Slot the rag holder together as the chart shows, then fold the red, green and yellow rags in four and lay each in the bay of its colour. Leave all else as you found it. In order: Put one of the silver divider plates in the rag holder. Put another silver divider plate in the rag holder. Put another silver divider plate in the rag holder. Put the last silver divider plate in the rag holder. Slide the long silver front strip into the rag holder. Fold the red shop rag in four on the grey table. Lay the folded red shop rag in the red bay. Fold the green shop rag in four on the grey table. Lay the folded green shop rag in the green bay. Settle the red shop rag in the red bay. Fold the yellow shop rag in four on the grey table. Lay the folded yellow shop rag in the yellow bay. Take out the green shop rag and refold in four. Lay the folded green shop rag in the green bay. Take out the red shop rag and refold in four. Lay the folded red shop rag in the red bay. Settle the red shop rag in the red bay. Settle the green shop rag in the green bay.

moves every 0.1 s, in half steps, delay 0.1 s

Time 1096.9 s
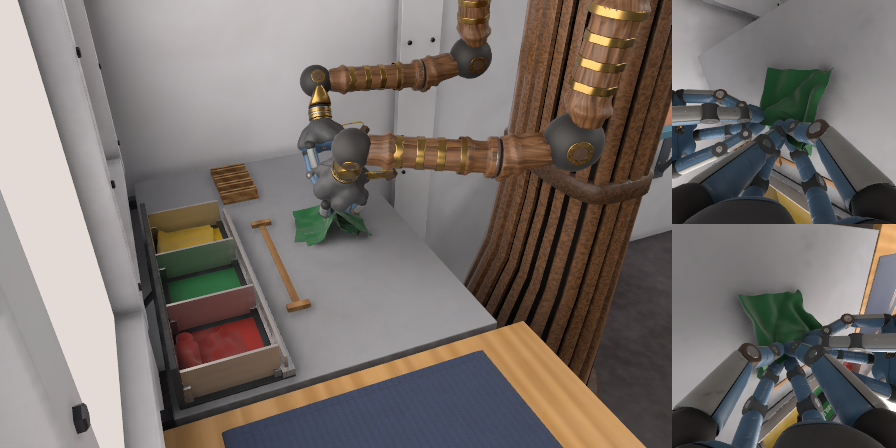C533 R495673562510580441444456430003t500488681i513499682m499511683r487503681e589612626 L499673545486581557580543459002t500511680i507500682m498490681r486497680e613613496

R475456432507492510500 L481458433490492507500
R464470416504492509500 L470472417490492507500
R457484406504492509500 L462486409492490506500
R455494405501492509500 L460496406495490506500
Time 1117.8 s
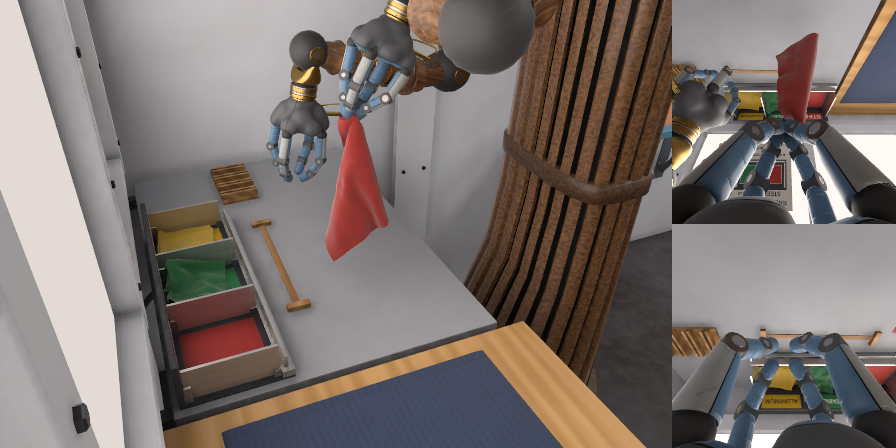C533 R475655551484598494460488409030t500475679i525500679m500525679r476500678e573614608 L509601513455588483583534456001t500511680i509500680m500491682r488498680e546540421

hold
L502498503
hold
hold
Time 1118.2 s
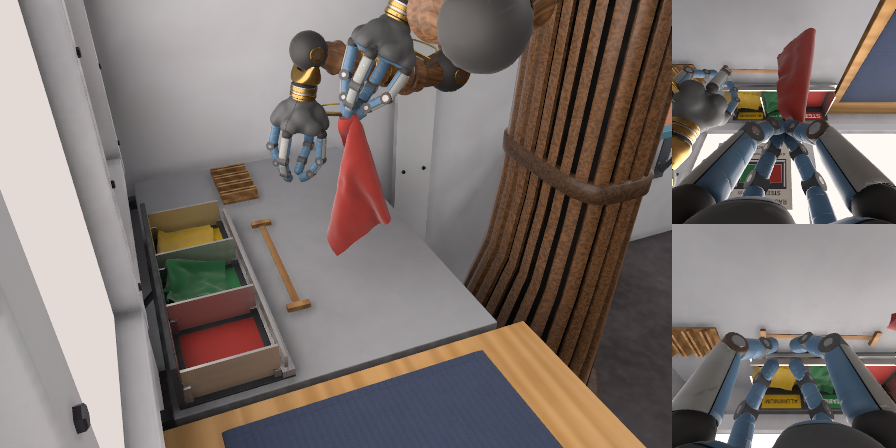C533 R475655551484598494460488409030t500475679i525500679m500525679r476500678e573614608 L509601513455587483583534456001t500511680i509500680m500491682r488498680e546540422

hold
hold
hold
hold
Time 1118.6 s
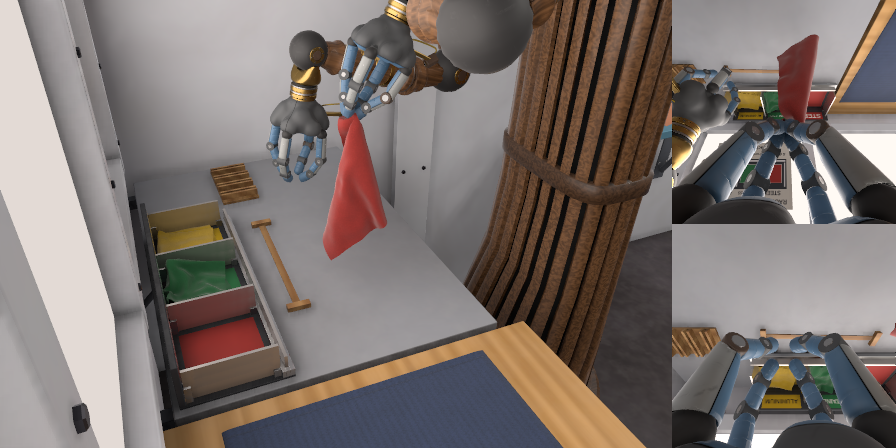C533 R475655551484598494460488409030t500475679i525500679m500525679r476500678e573614608 L509601513455587483583534456001t500511680i509500680m500491682r488498680e546540422

hold
hold
hold
hold
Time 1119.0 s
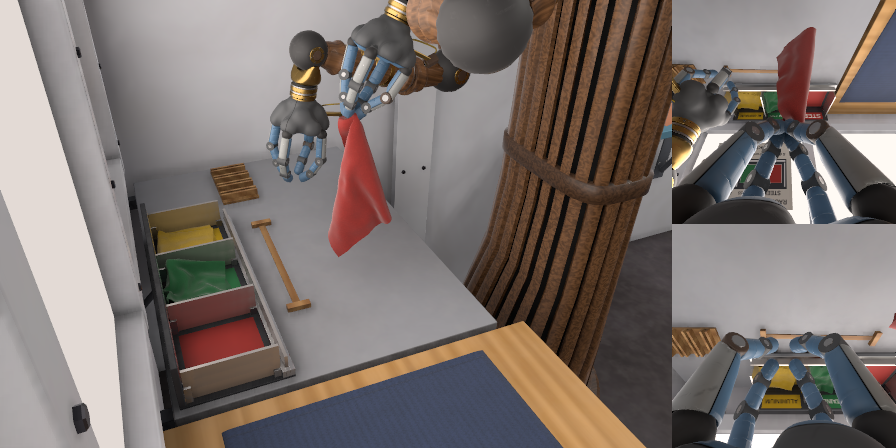C533 R475655551484598494460488409030t500475679i525500679m500525679r476500678e573614608 L509601513455587483583534456001t500511680i509500680m500491682r488498680e546540422

hold
hold
hold
hold
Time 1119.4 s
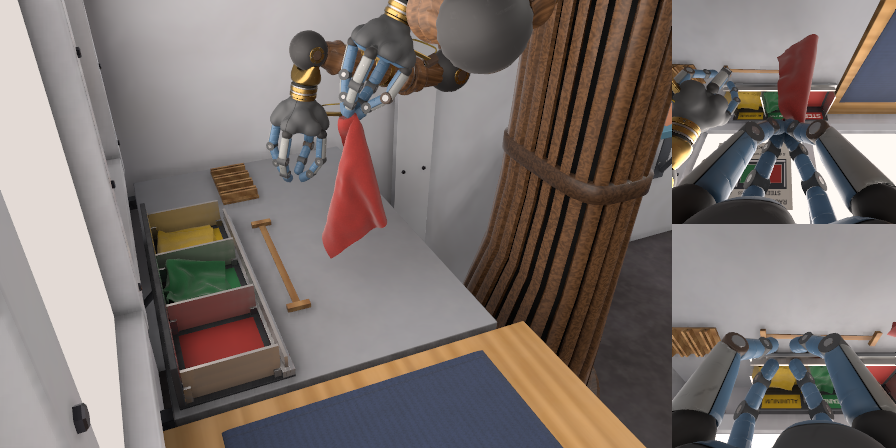C533 R475655551484598494460488409030t500475679i525500679m500525679r476500678e573614608 L509601513455587483583534456001t500511680i509500680m500491682r488498680e546540422

hold
hold
hold
hold
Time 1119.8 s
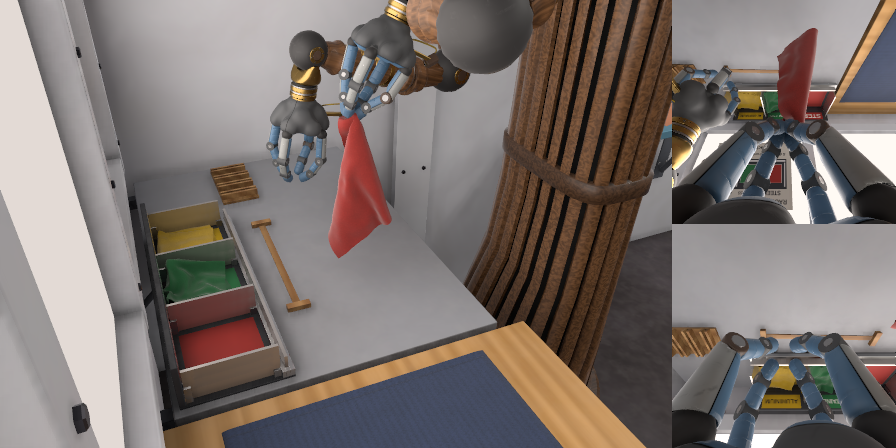C533 R475655551484598494460488409030t500475679i525500679m500525679r476500678e573614608 L509601513455587483583534456001t500511680i509500680m500491682r488498680e546540422

hold
hold
hold
hold
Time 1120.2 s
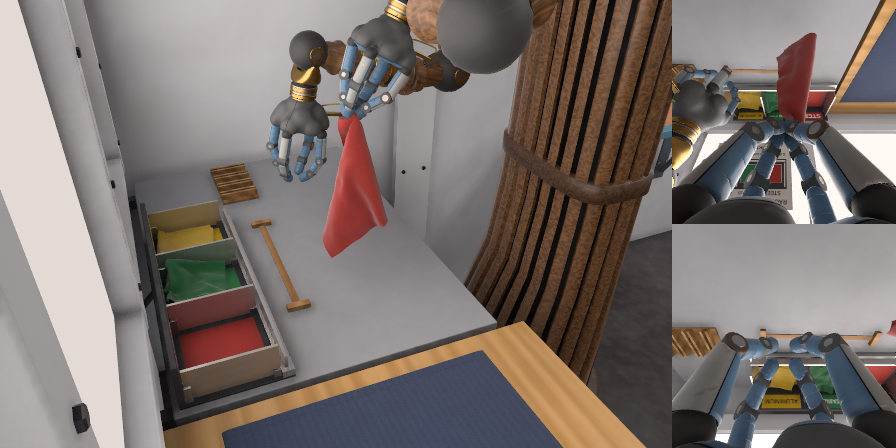C533 R475655551484598494460488409030t500475679i525500679m500525679r476500678e573614608 L509601513455587483583534456001t500511680i509500680m500491682r488498680e546540422

hold
hold
hold
hold
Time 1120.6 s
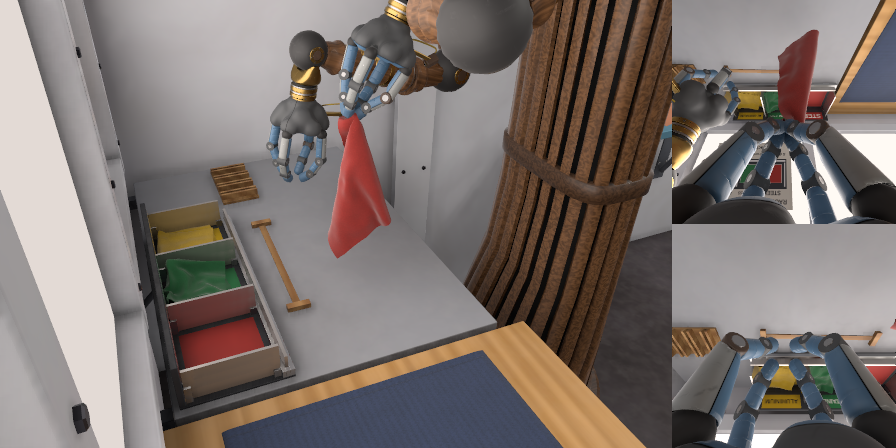C533 R475655551484598494460488409030t500475679i525500679m500525679r476500678e573614608 L509601513455587483583534456001t500511680i509500680m500491682r488498680e546540422

hold
hold
hold
hold
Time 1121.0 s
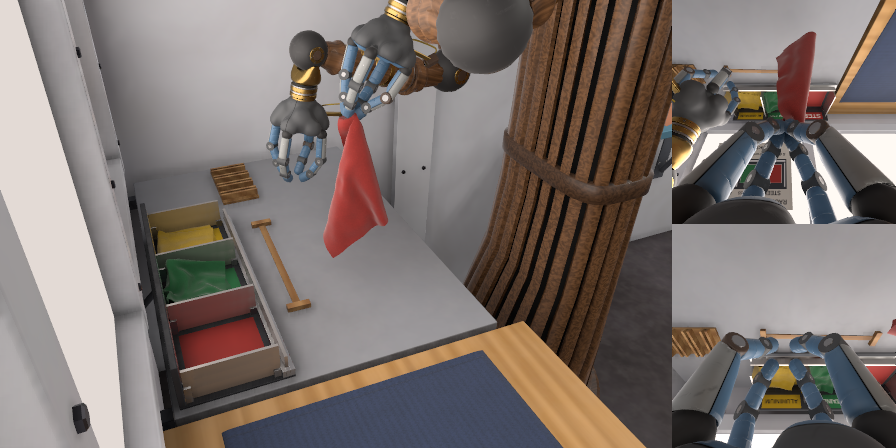C533 R475655551484598494460488409030t500475679i525500679m500525679r476500678e573614608 L509601513455587483583534456001t500511680i509500680m500491682r488498680e546540422

hold
hold
hold
R506500498496500498500t500498500i502500500m500502500r498500501 L503502501499504498500
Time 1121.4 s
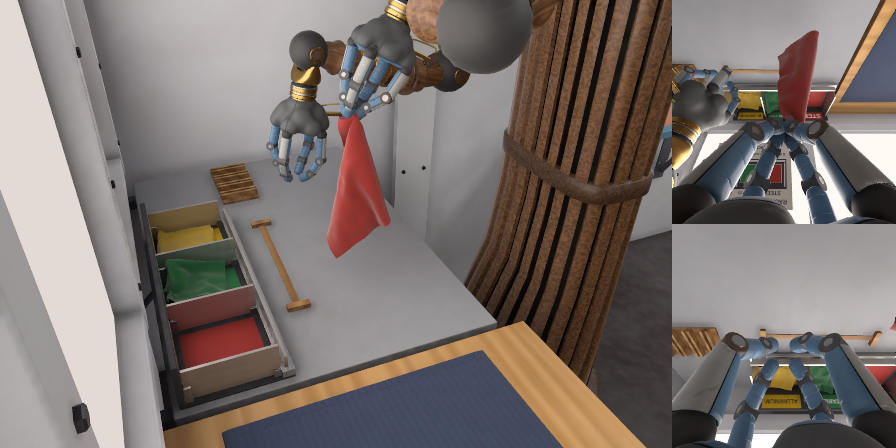C533 R475655551484598494460488409030t500475679i525500679m500525679r476500678e573614608 L509601513455587483583534456001t500511680i509500680m500491682r488498680e546540422

R511502498489498495500t500495500i505500500m500505500r495500501 L504504499499510498500
R518504495483498492500 L507508495496518498500
R525504490476498490500 L508512494493526497500
R529506490471496486500 L510514493492530496500
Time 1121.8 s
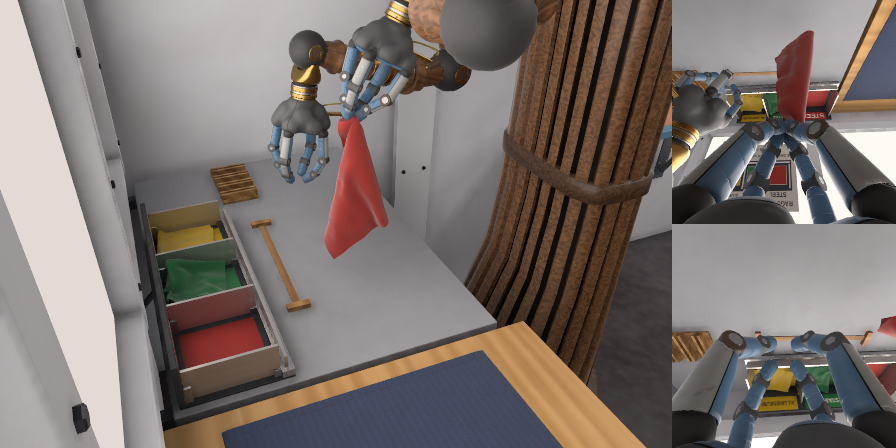C533 R478655550488598485460481410038t500471679i529500679m500529679r472500679e575614610 L510603512454588485579532447001t500511680i509500680m500491682r488498680e547537419

R529508490468496485500 L510514493492530496500
R529508490468498485500 L507514493494532495500e510458476
R531508489468498485500 L507514493494532495500
R531508489467496487500 L508514494492532496500
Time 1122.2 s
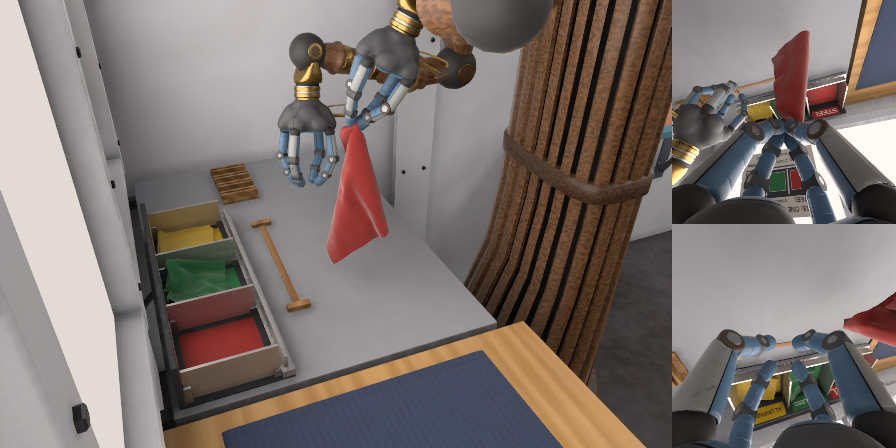C533 R484657546499593463459466415039t500470679i529500679m500529679r471500679e579613615 L511606511454589491564526428001t500511680i509500680m500491682r488498680e549529414

R531508489467496487500 L510516493492530496500
R531508489468498485500 L509514492494530495500
R530508487468496485500 L508512494494528495500
R531510489468496485500 L507510495495520496500
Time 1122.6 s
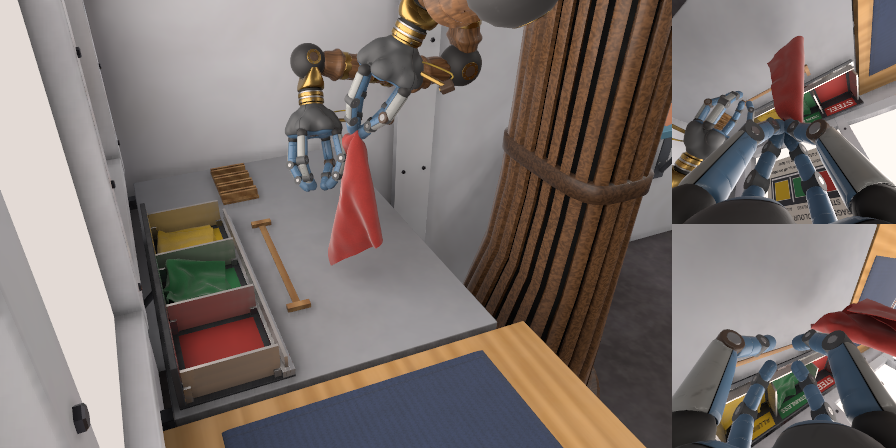C533 R491659543510581442456452424039t500470679i530500679m500529679r471500679e583613618 L513610509456590496547519414001t500511680i509500680m500491682r488498680e550522411

R531510489468498485500 L503506498498512497500
R529508490469498487500 L503500501499506498500
R527508489472498488500
R522506493479498490500
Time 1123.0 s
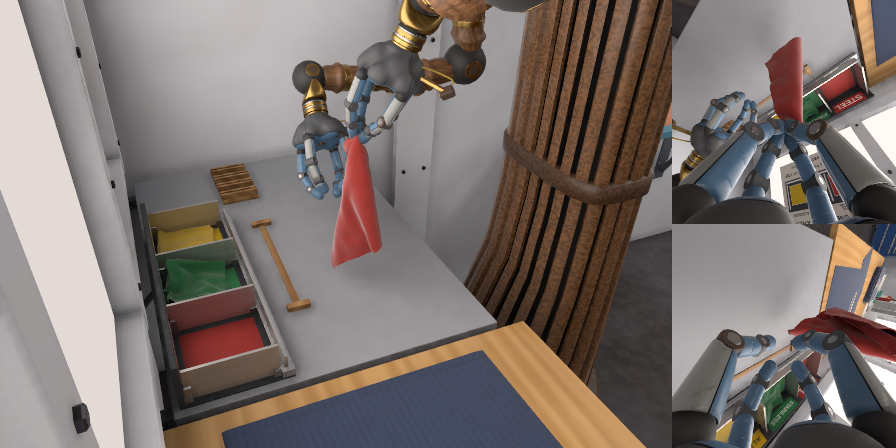C533 R498660539519565426452440436039t500470679i530500679m500529679r471500679e585613620 L513611509457590498540517410001t500511680i509500680m500491682r488498680e551520411

R514502495487498495500
R507500500493500497500
R503500501497500499500
hold
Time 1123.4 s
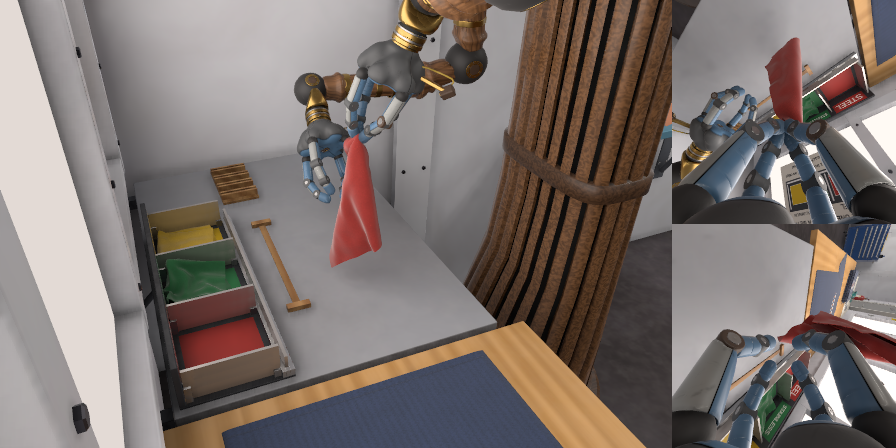C533 R500661538522557421450437441039t500470679i530500679m500529679r471500679e586613620 L513611509457590498540517410001t500511680i509500680m500491682r488498680e551520411

hold
hold
hold
hold
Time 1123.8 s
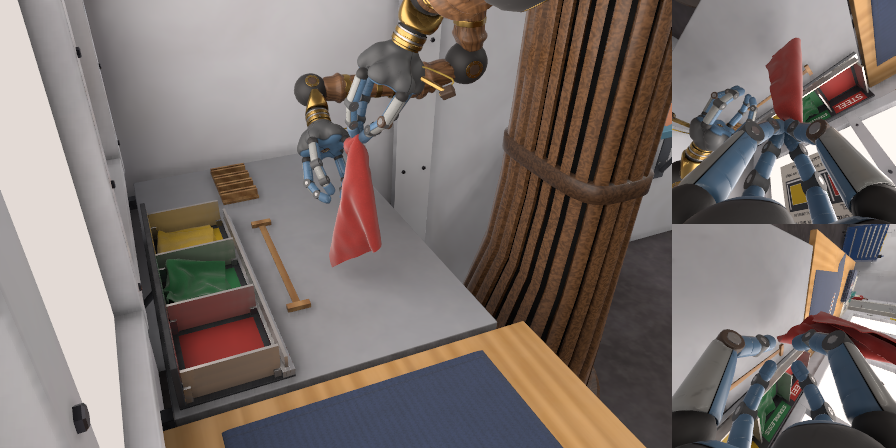C533 R500661538522557421450437441039t500470679i530500679m500529679r471500679e586613620 L513611509457591498540517410001t500511680i509500680m500491682r488498680e551520411

hold
hold
R507500495496500498500t500505500i496500500m500495500r506500500
R511500488492498496500t500506500i495500500
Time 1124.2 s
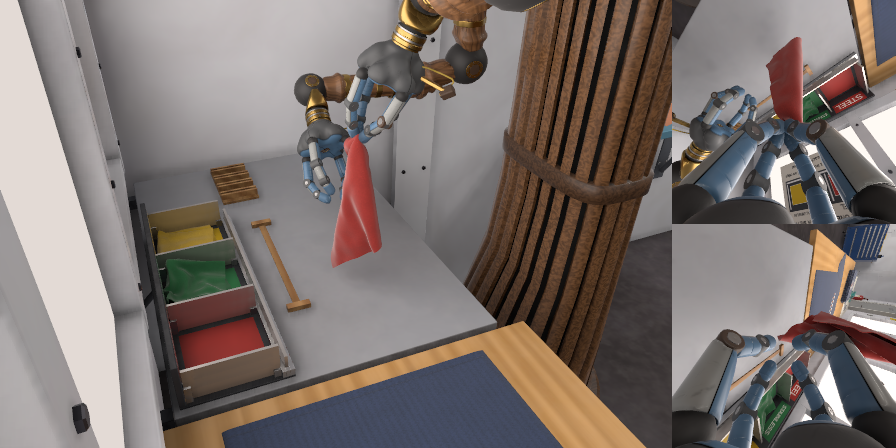C533 R500661538522557421450437441039t500470679i529500679m500529679r471500679e586613620 L513611509457591498540517410001t500511680i509500680m500491682r488498680e551520411

R517500476484498491500t500506500m500495500
R525498466477496487500t500502499i498500499m500498499r503500498
R531500460473496485500t500505498i494500498m500493498r507500497
R533502456470496484500t500501500i498500500m500498500r501500500
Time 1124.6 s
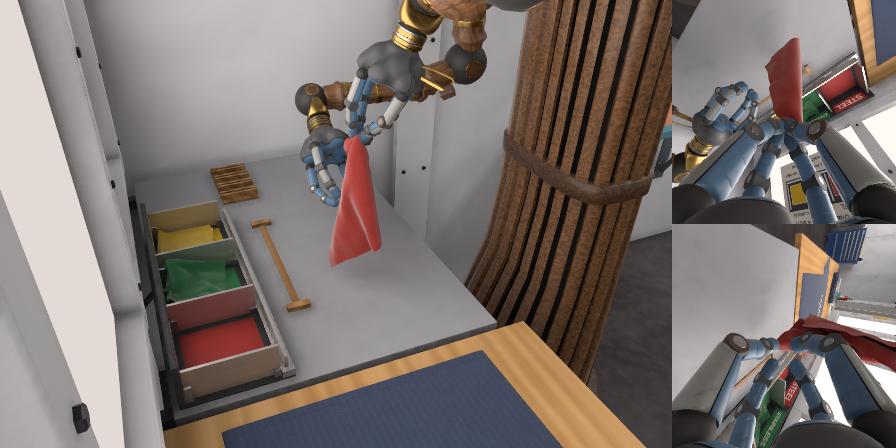C533 R505660531528543414446433448028t500477679i525500678m500524679r477500678e584613618 L513611509458591498540517410001t500511680i509500680m500491682r488498680e551520411

R533502456470496484500
R528500459474498486500
R521498471480498489500t500499500
R514500485488498493500
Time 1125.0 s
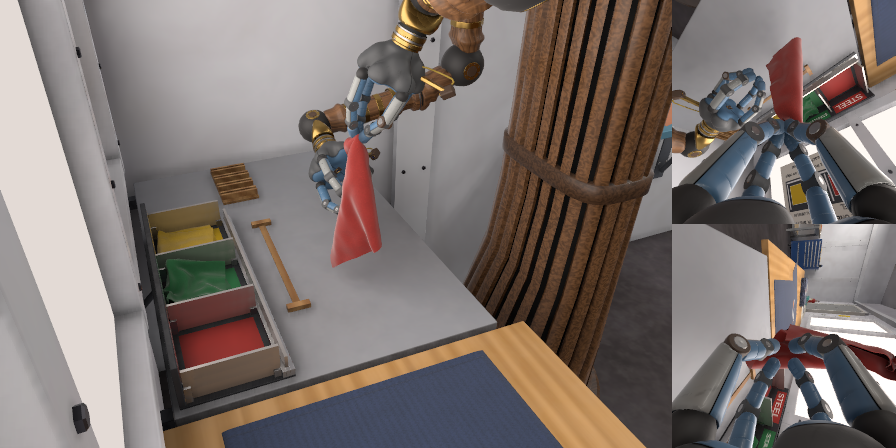C533 R511660522534522408439431461025t500478679i523500679m500522679r478500679e582613616 L513611509458591498540517410001t500511680i509500680m500491682r488498680e551520411

R507500495
R503500498497500499500
hold
R501498502
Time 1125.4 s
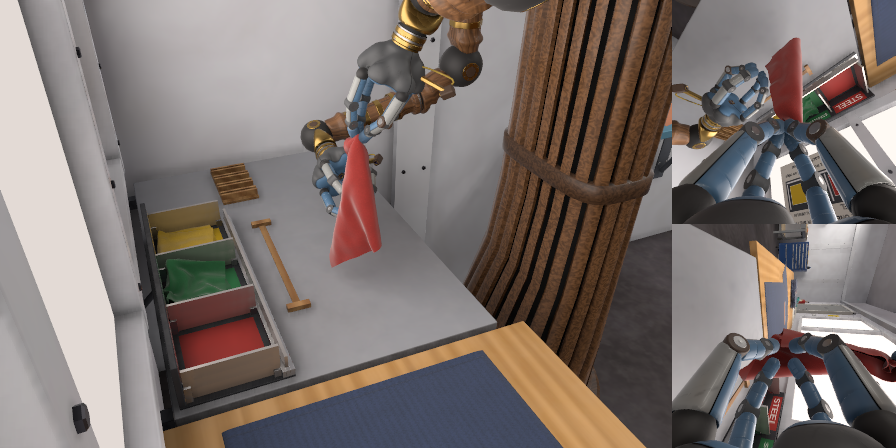C533 R512660520535517408438430464025t500477679i523500679m500522679r478500679e582613616 L513611509457590498540517410001t500511680i509500680m500491682r488498680e551520411

hold
hold
R505500494
R509502484
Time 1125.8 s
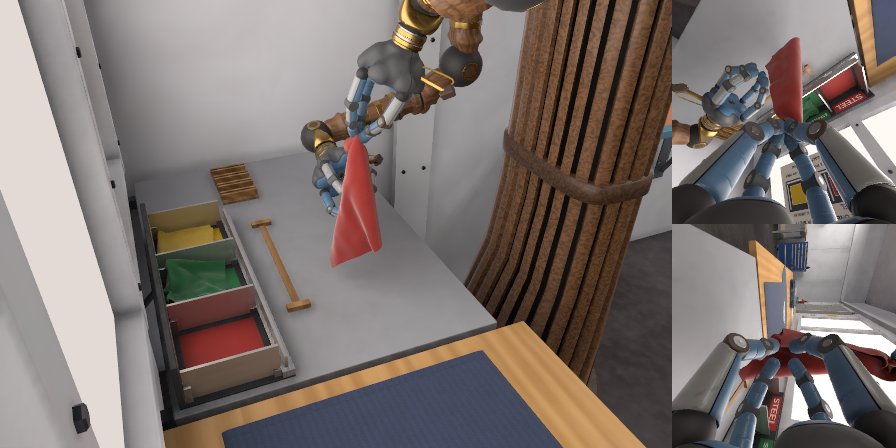C533 R513660520535517408438430464025t500477679i523500679m500522679r478500679e582613616 L513611509457591498540517410001t500511680i509500680m500491682r488498680e551520411

R511502478
R512502475
R511504478
R510502483
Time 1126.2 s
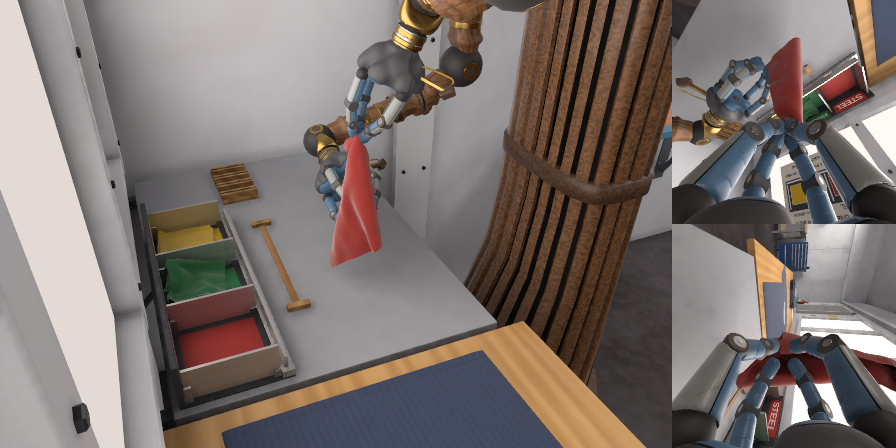C533 R515661514535517408438430464025t500477679i523500679m500522679r478500679e582613615 L513611509457591498540517410001t500511680i509500680m500491682r488498680e551520411

R506500491 L501500502
hold
hold
Rt500503500i498500500m500498500r503500500
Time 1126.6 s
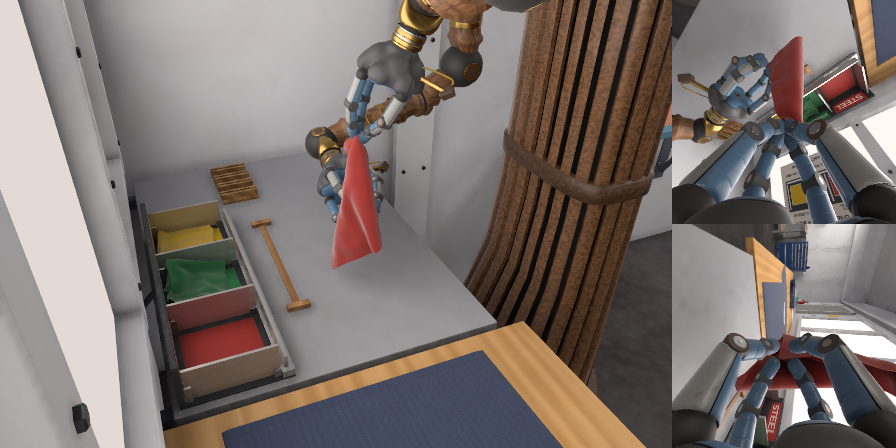C533 R515661513535517408438430464025t500477679i523500679m500522679r478500679e582613615 L513611509457591498540517410001t500511680i509500680m500491682r488498680e551520411

Rt500505500i496500500m500495500r505500500
Ri495500500r505500500
Rt500505500i495500500m500495500r506500500
Rt500505500i495500500m500495500r506500500
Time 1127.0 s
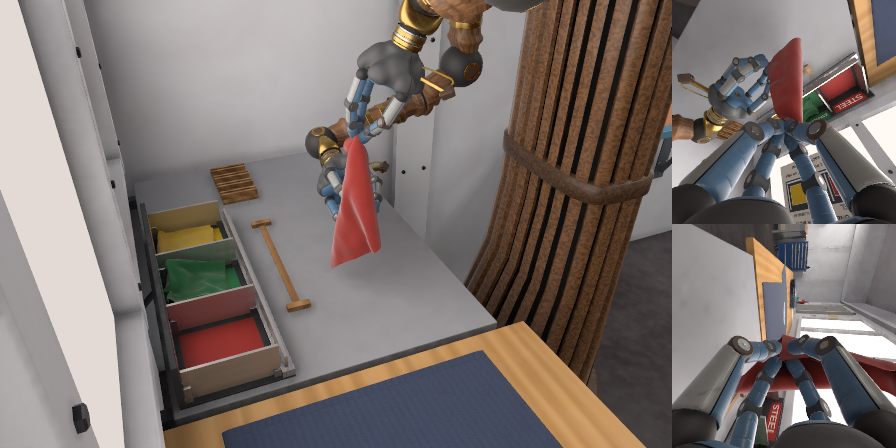C533 R515661513535517408438430464016t500482679i519500679m500518679r483500679e582613615 L513611509457590498540517410001t500511680i509500680m500491682r488498680e551520411

Rt500505500i495500500m500495500r506500500
Rt500505500i495500500m500494500r506500500
Rt500505500i495500500m500494500r506500499
Rt500505500i494500500m500494500r507500500
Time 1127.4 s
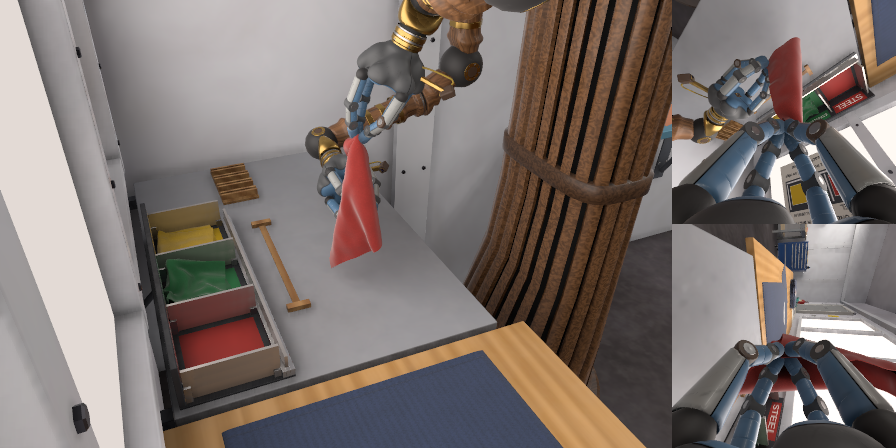C533 R515661513535517408438430464005t500488680i514500680m500513680r488500680e582613615 L513611509457590498540517410001t500511680i509500680m500491682r488498680e551520411

Rt500506499i493500499m500493499r509500500
Rt500507499i492500499m500491500r509500500
Rt500509499i490500500m501490499r507500498
Rt500507498i492501496m501490497r509499496
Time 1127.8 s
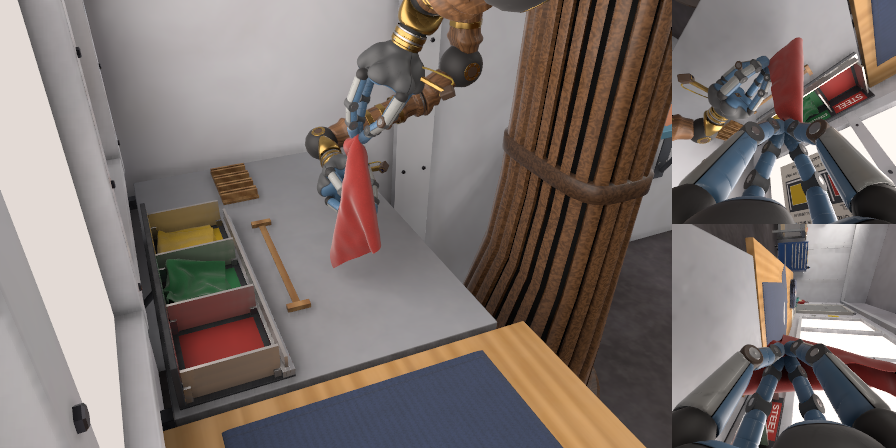C533 R515661513535517408438430464002t500490682i514499684m500512684r489501684e582613615 L513611509457590498540517410001t500511680i509500680m500491682r488498680e551520411

Rt500510494i485501491m500484493r516499492
Ri485501491r517499492
Rt500508495
Rm500485493
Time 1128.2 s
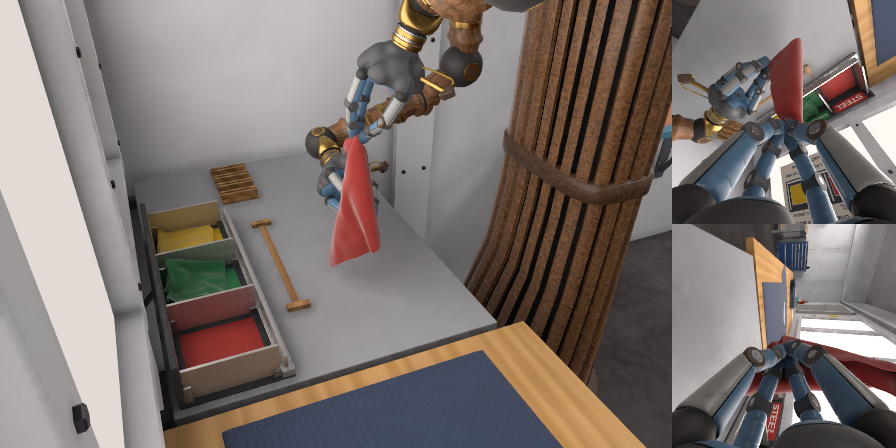C533 R515661513535517408438430464000t500492680i513498683m500510684r489501684e582613615 L513611509457591498540517410001t500511680i509500680m500491682r488498680e551520411

hold
hold
Rt500509495i482502492m500483492r519499491
R502498503t500513493i476502488m500477488r525499487
R502496511t500516491i472502484m500472485r530499484
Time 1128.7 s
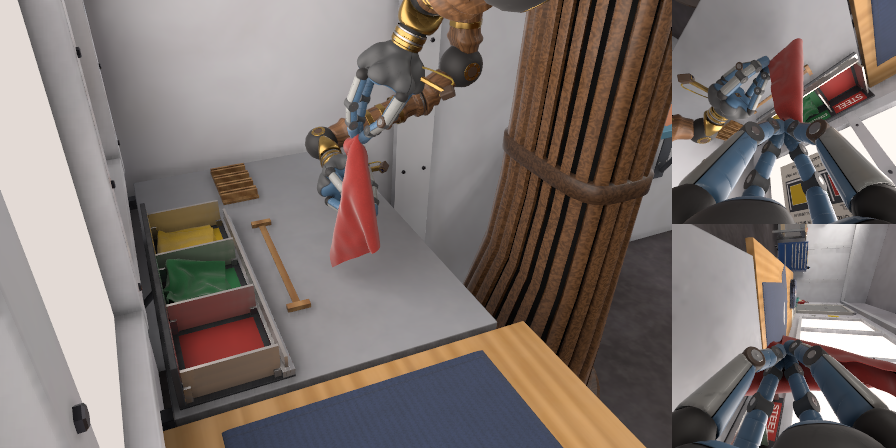C533 R515661513535517408438430464000t500492680i513498684m500510684r489501684e582613615 L513611509457590498540517410001t500511680i509500680m500491682r488498680e551520411

R506494520m500472484
R509494530t500516490
R510494536
R510494539e510498518
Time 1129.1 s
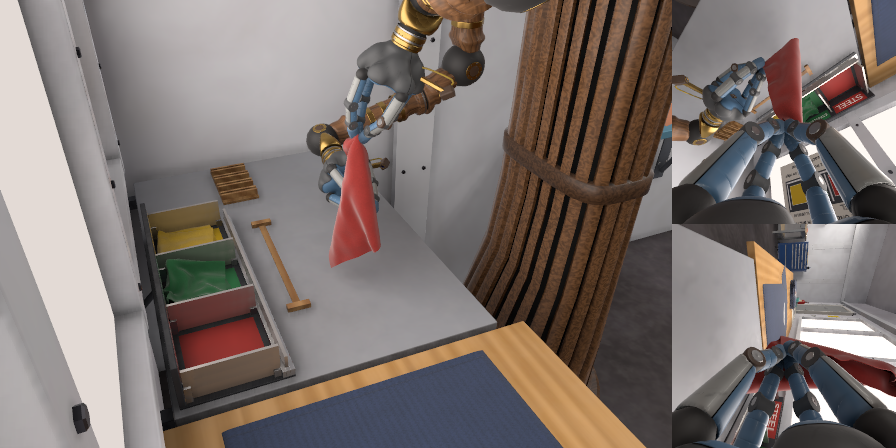C533 R516660518535517408438430464000t500493680i513499683m500510684r489501684e585613618 L513611509457590498540517410001t500511680i509500680m500491682r488498680e551520411

R510494536
R510496532
R507496524
R505498514
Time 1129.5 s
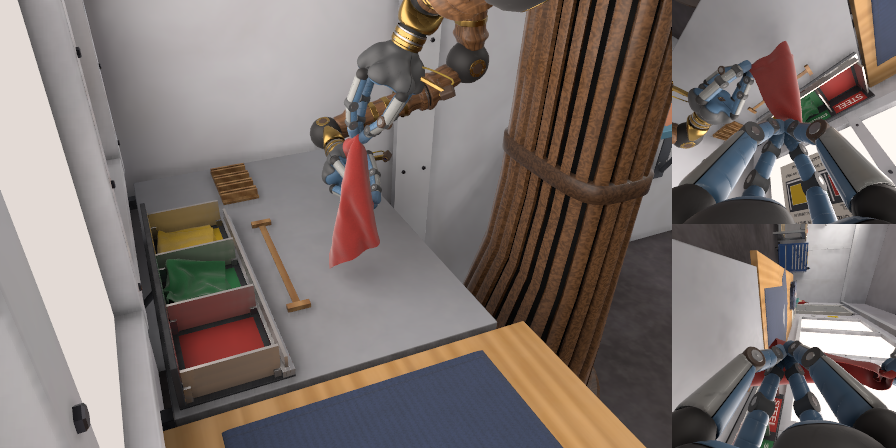C533 R518659525535517408438430464000t500493680i513499683m500510684r489501684e588613621 L513611509457590498540517410001t500511680i509500680m500491682r488498680e551520411

hold
hold
hold
hold
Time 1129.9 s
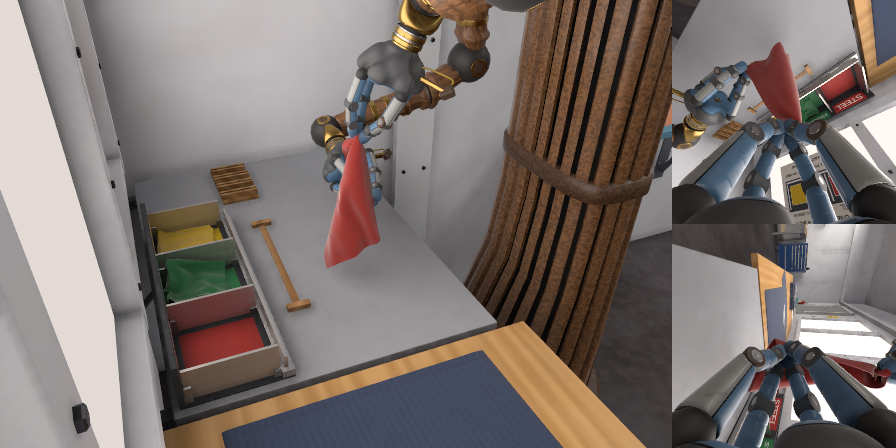C533 R518659526535517408438430464000t500493680i513499683m500510684r489501684e588613621 L513611509458591498540517410001t500511680i509500680m500491682r488498680e551520411

hold
R496496508504500502500 L501500502501498502500
R487492513508502504500 L498502501503496501500
R476484526513502508500 L494508502506492498500e508508494
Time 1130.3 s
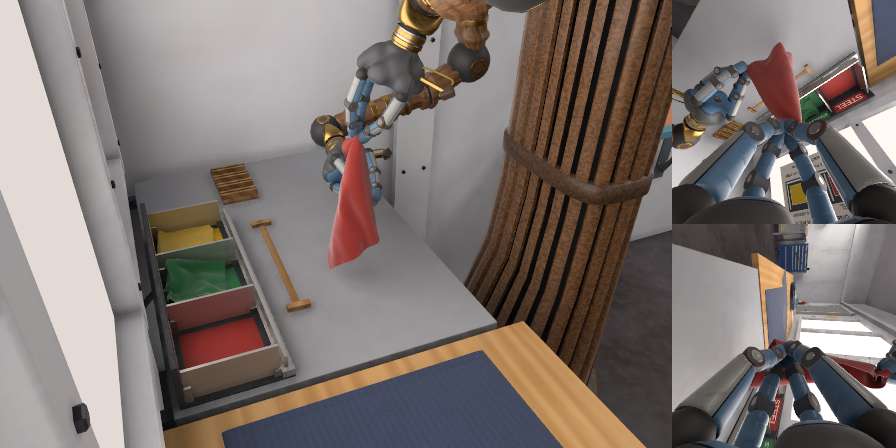C533 R517659527535519408439430462000t500493680i513499683m500510684r489501684e588612622 L513612509457590499541518410001t500511680i509500680m500491682r488498680e551521410

R464478536518504512500 L489512502509486499500e511518495
R452474547523504516500 L487514502512482499500e517526493
R446470552526506516500 L485516503513480498500
R445466550527506518500 L482518502513480498500
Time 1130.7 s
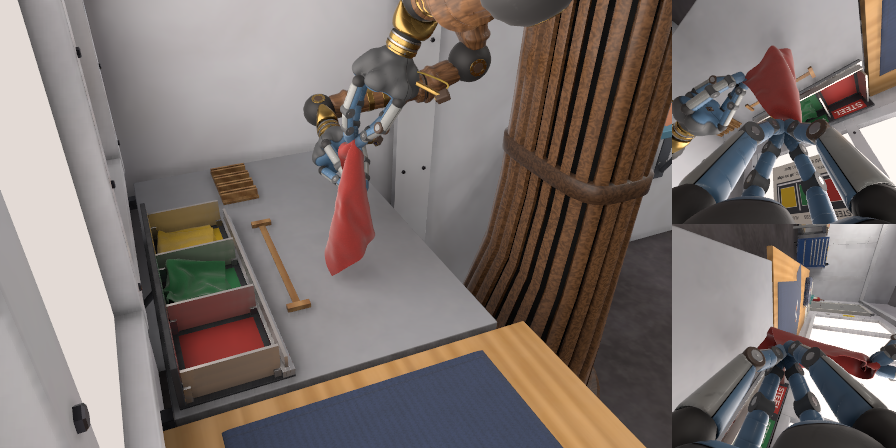C533 R508655536529536411444431454000t500493680i513499683m500510684r489501684e588612622 L510615509458591500551524417001t500511680i509500680m500491682r488498680e554526409

R447464546528506520500 L478518500514480500500
R447460536528506520500 L473516499514482500500
R452456526528508520500 L470514499513484501500
R453454520526508521500 L467512498513484501500
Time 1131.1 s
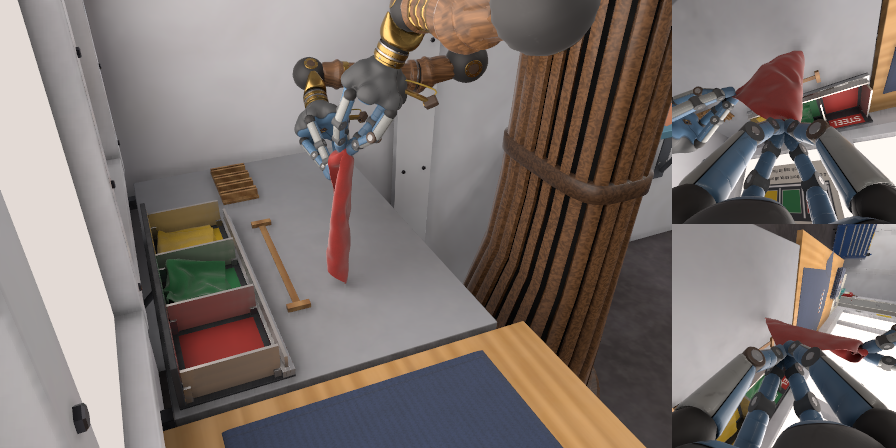C533 R495647545518557420451434443000t500493680i513499683m500510684r489501684e585613621 L504619509459591504562531428001t500511680i509500680m500491682r488498680e559533408

R455454519526506521500 L467512498513484501500
R454454517526506521500 L467512498511484502500e510520500
R454454517526508521500 L466512499511484502500
R454456517529508521500 L464510498510484500500
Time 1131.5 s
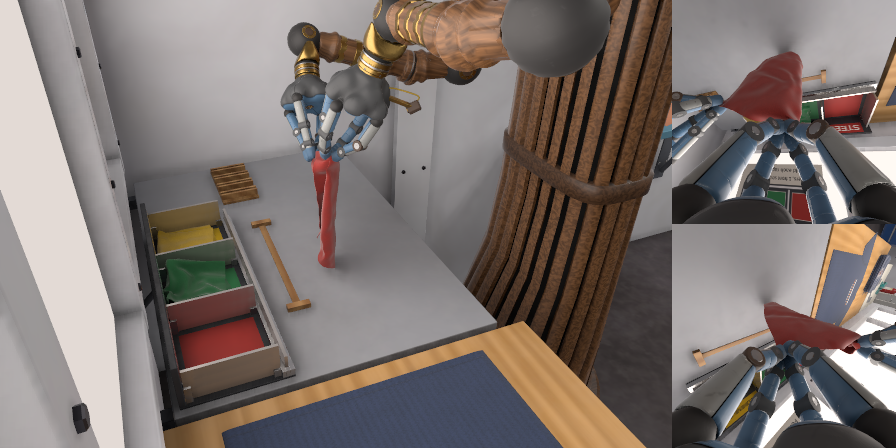C533 R484638550503573432458439432000t500493680i513499683m500510684r489501684e580614617 L497622509458590507570537440001t500511680i509500680m500491682r488498680e562539408

R453458513527508522500 L464510498512484499500
R451462507526508521500 L465508495513484501500
R451466502526508521500 L463506492511484502500
R454470500525508519500 L463504492508486502500
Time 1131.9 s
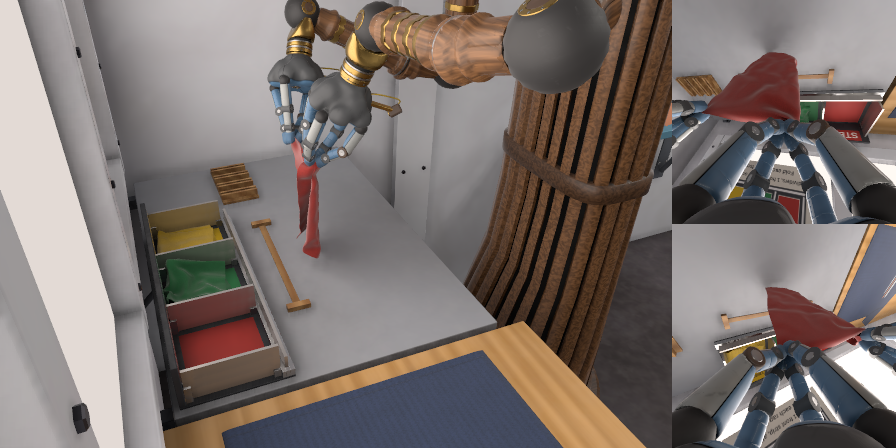C533 R473630553487585449463448423000t500493680i513498683m500509684r489501684e573614611 L488624507457590510577542452001t500511680i509500680m500491682r488499680e564544409

R458474499524506517500 L468504493507488500500
R470482499516504513500t500515491 L478500496504492499500e498502504
R483488500510504508500 L489500498503496501500e497498502
R494494502505502504500 L496500501501498502500
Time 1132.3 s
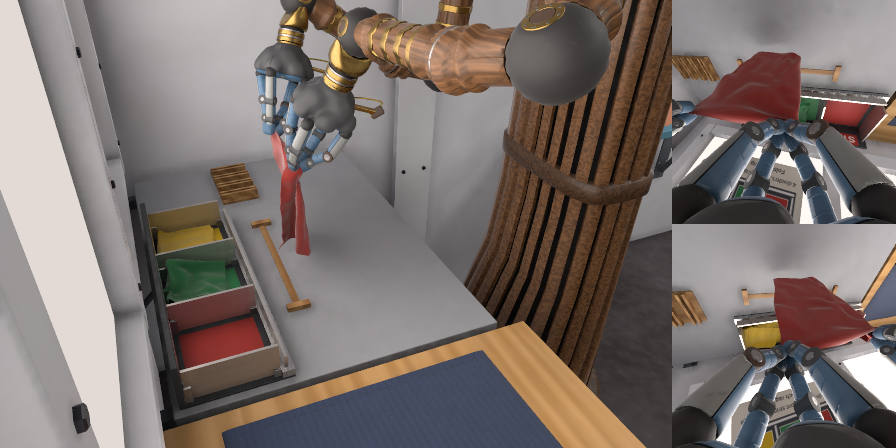C533 R464626553476589462465455418000t500493680i513498683m501509684r489501684e568613606 L481625506457590511581544461000t500511680i509500680m500491682r488499680e564545410

hold
hold
L504498502
hold
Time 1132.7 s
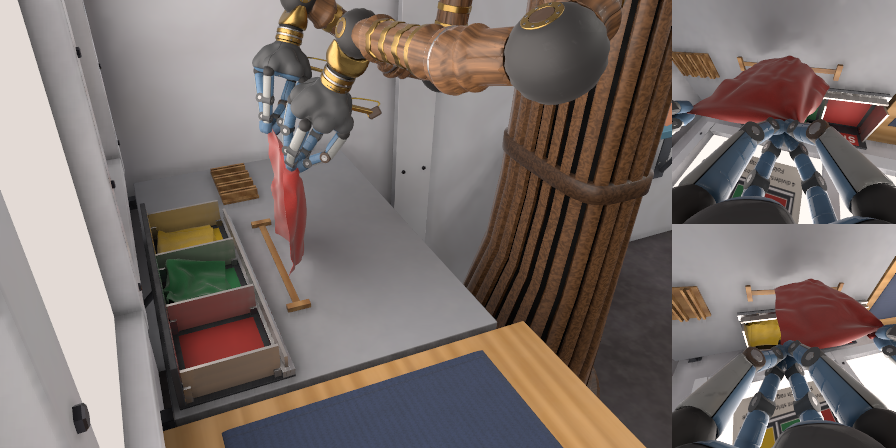C533 R463625553475589463465456417000t500493680i513498683m501509684r489501684e568613606 L481625506456589511581544461000t500511680i509500680m500491682r488499680e564545410

hold
R501500502
R499500503
hold
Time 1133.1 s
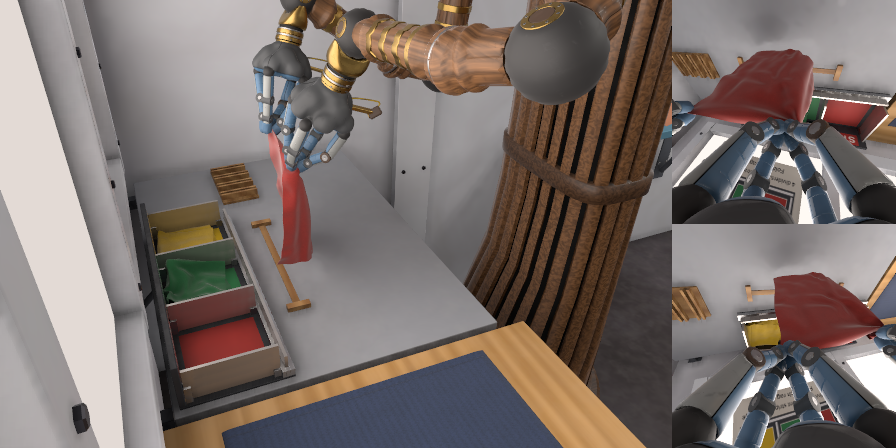C533 R463625553475589463465456417000t500493680i513498683m501509684r489501684e568613606 L481625506456589511581544461000t500511680i509500680m500491682r488499680e564545410

hold
hold
hold
Le511520505
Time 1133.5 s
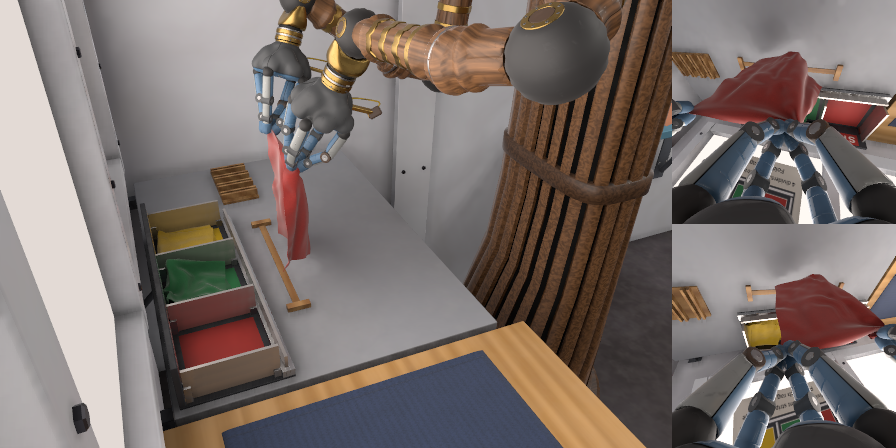C533 R463625553475589463465456417000t500493680i513498683m501509684r489501684e568613606 L481625506456589511581544461000t500511680i509500680m500491682r488499680e564545410

Le526548509
Le535564515
R503498501 Le535566520
Le533564523
